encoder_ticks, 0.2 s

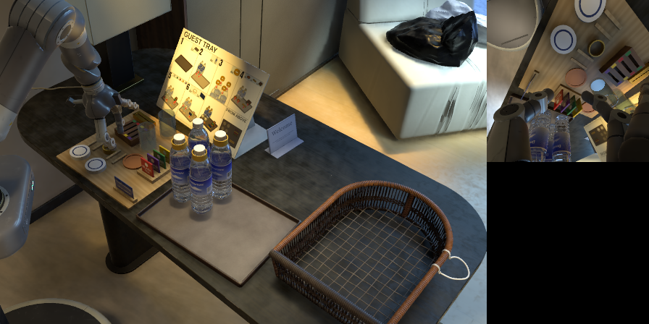R joints -13 35 52 121 -72 54 18, 362 375 902, 20 -1 -98, 33 94 5, 51, tips 0 -38 176, 30 125 157, 0 36 178, -30 125 157. Torso joints 749. Base. Camera 486 -959 1934, 15 74 -66, 98 -18 2
1899,2449,2641,3422,1234,2660,2258,51,0,-38,176,30,125,157,0,36,178,-30,125,157,749,0,0,2048

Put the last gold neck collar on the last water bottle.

1771,2504,2581,3368,1181,2692,2391,51,0,-38,176,30,125,157,0,36,178,-30,125,157,749,0,0,2048
